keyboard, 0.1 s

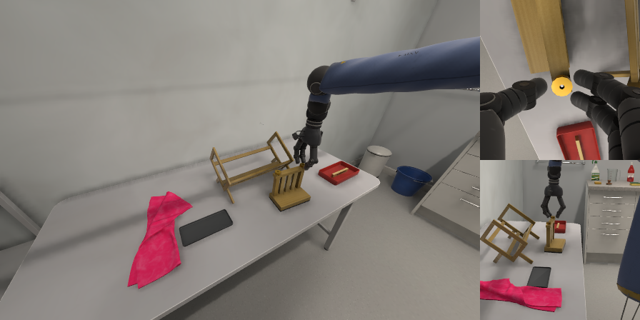R 296 412 625, -1 100 0, -17 0 99, 31, tips 0 -28 176, 15 26 178, -15 25 177. Base. Camera 596, 0 54 84, 100 0 0

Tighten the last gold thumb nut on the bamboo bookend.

> x1
